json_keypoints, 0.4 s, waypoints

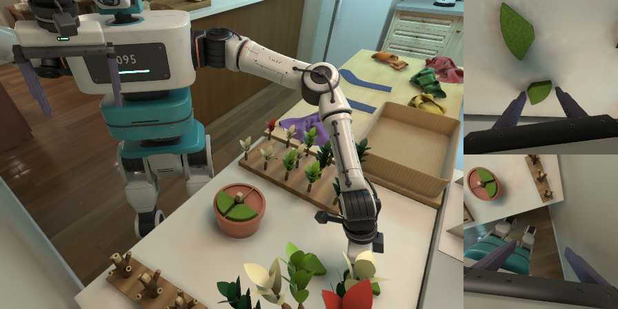R 285 -75 428, -9 -17 -98, 36 -92 12, 128. L 552 566 27, 17 29 -94, -87 50 0, 78. Base. Camera 808 201 694, -76 7 -65, 11 99 -2
{"right": {"points": [295.9, -55.4, 546.0, 258.2, -7.1, 419.0, 311.7, -143.8, 437.4]}, "left": {"points": [531.6, 531.0, 139.7, 509.9, 590.7, 26.8, 594.7, 541.8, 27.1]}, "base": [0.0, 0.0, 0.000]}

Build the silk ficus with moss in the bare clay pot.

{"left": {"points": [531.6, 531.2, 139.2, 527.2, 581.0, 26.3, 577.3, 552.1, 26.5]}, "base": [-0.1, 0.0, 0.000]}
